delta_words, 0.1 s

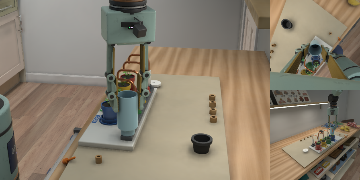R -22 413 961, -2 100 0, -97 -2 -26, 54. Base. Camera 1412, 0 37 93, 100 1 0

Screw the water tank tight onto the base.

R right 1 cw 10 close 3 B500500500
